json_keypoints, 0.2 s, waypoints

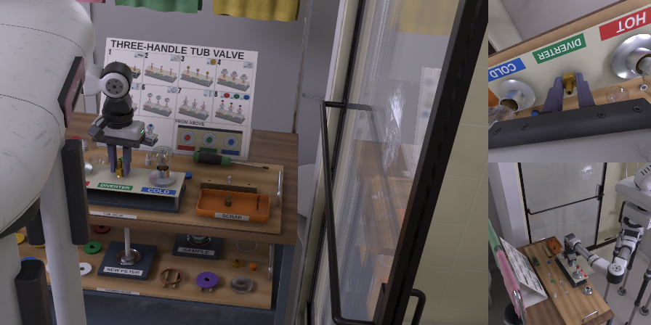R 585 -195 930, -1 0 -100, 27 96 0, 21. Base. Camera -644 -339 1700, 85 -10 -52, -8 -99 7
{"arm": {"points": [586.3, -195.5, 1050.2, 579.6, -215.2, 930.2, 590.8, -175.5, 930.2]}, "base": [0.0, 0.0, 0.000]}

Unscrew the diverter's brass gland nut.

{"arm": {"points": [585.9, -196.0, 1050.2, 588.6, -212.7, 930.1, 581.7, -178.0, 930.3]}, "base": [-0.1, 0.0, 0.000]}
